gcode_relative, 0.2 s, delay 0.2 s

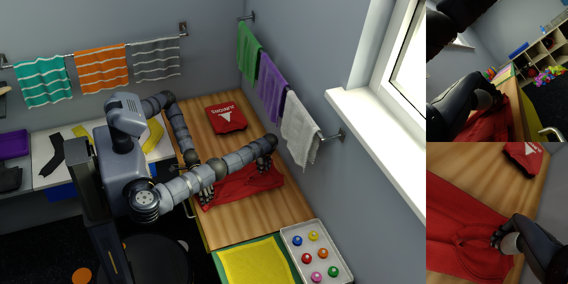R 648 31 833, -3 -37 -93, 8 92 -37, 0, tips 17 40 125, 22 52 126, 6 49 126, -13 47 122, -28 49 109. L 336 -54 830, 3 -67 -74, -4 74 -67, 0, tips 13 -50 123, 22 -49 125, 3 -53 127, -12 -47 122, -28 -49 110. Base. Camera 30 -1132 2397, 21 65 -73, 95 -32 -1

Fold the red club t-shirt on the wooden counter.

T1 G91 G1 X0.3 Y0.2 Z0.6 A0.5 B0.1 C0.0 S0.3
T2 G91 G1 X0.3 Y1.8 Z1.1 A-1.5 B-0.5 C0.0 S0.0
